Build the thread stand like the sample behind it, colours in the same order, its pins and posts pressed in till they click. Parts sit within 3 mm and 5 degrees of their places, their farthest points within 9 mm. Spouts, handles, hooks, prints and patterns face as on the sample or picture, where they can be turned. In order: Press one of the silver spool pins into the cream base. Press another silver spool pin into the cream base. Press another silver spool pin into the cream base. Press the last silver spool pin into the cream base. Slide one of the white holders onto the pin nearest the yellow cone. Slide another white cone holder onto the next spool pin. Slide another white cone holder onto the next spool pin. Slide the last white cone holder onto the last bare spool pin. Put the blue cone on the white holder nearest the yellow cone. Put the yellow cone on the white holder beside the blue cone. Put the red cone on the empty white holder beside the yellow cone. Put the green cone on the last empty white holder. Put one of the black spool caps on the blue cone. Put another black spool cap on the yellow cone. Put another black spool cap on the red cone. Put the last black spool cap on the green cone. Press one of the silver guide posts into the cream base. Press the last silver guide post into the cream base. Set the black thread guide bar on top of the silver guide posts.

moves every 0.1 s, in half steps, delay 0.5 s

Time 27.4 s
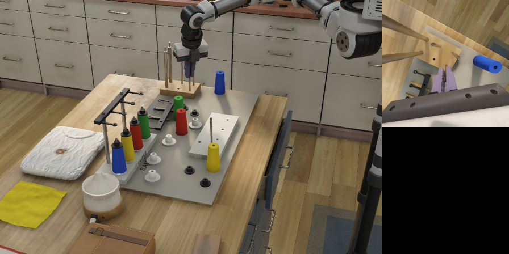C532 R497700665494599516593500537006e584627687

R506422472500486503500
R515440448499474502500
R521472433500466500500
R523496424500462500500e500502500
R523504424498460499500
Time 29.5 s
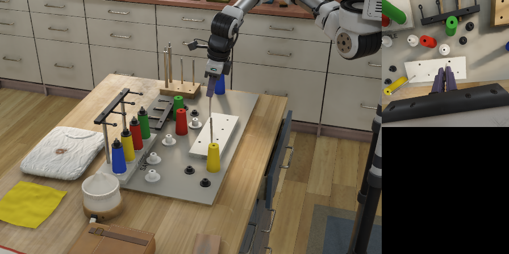C532 R514690607483598502516500599005e573622680

R506502482498490499500
hold
hold
hold
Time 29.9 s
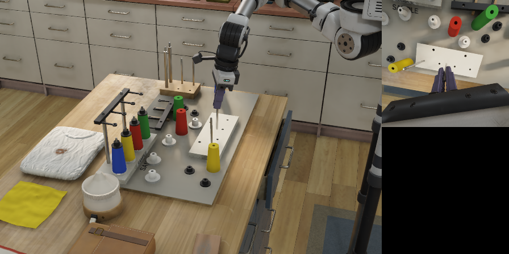C532 R518692591482598498488500599005e565623674

R494504498
R490510497
R488514499
R490514500
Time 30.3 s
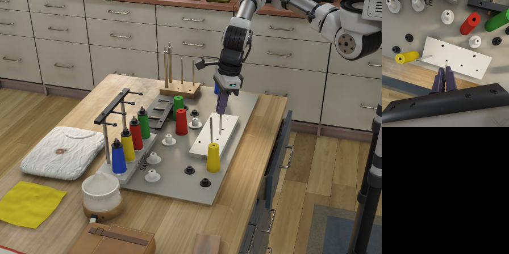C532 R520692585483598496479501598005e562624672

R494514498
R498512499
R500510500
R500508500
R500512500
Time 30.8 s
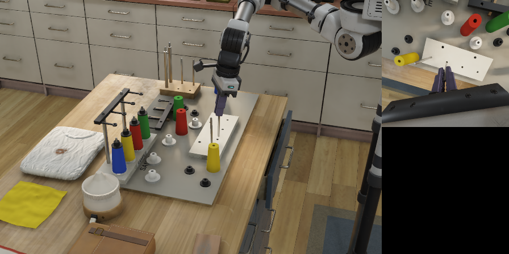C532 R518694585483598496479501598005e561625671

R500516500
hold
hold
R500502500
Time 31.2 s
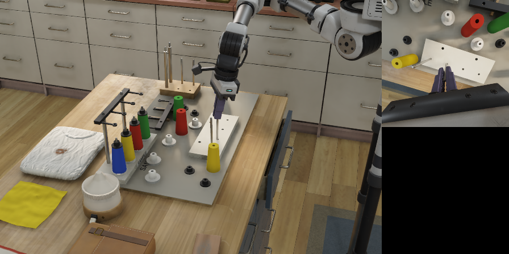C532 R517696585482598496479501598005e561626671

R502488501
R510478503
R519474505
R515482504
hold
